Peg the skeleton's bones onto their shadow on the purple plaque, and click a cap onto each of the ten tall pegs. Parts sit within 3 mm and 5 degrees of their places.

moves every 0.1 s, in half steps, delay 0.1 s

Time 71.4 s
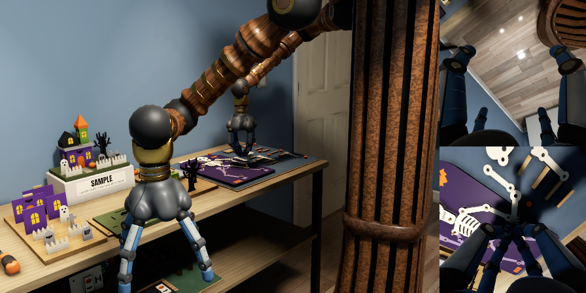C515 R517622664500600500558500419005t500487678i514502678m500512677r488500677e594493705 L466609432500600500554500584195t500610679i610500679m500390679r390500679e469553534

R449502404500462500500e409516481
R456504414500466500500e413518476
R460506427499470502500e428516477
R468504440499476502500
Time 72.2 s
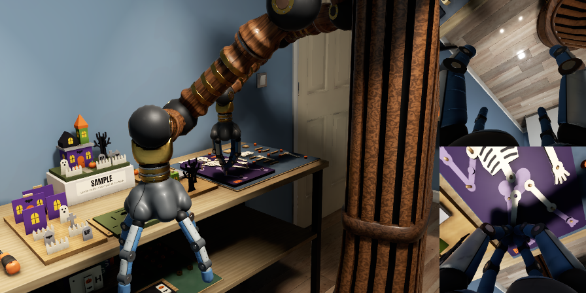C515 R502624638500600500584500445005t500487678i514502678m500512677r488500677e568498697 L466609432500600500554500584195t500610679i610500679m500390679r390500679e469553533

R499504491
hold
hold
hold
hold
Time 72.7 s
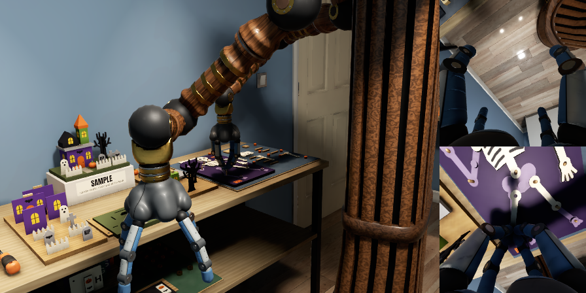C515 R502624637500600500584500446005t500487678i514502678m500512677r488500677e567499697 L466609432500600500554500584195t500610679i610500679m500390679r390500679e469553533

hold
hold
hold
R504500501
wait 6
R503500499503494499500
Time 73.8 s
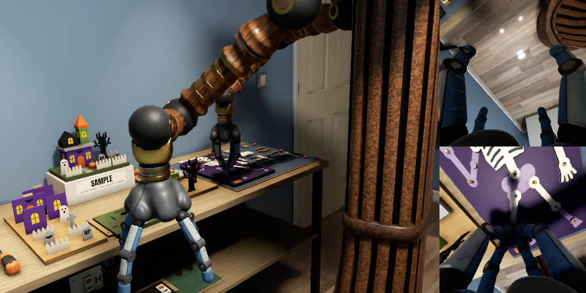C515 R502625637500600500584500446005t500487678i514502678m500512677r488500677e567499697 L466609432500600500554500584195t500610679i610500679m500390679r390500679e469553533

R503502497506490500500
R501504496506488500500
R504506495506488500500
R503510497
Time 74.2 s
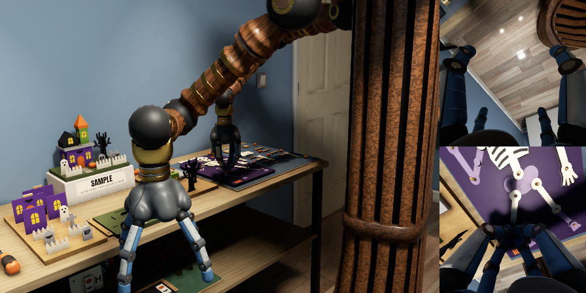C515 R502626637500600504589502454005t500487678i514502678m500512677r488500677e564499696 L466609432500600500554500584195t500610679i610500679m500390679r390500679e469553533

R503514497502498501500
R503516499
R502516501
R502512501
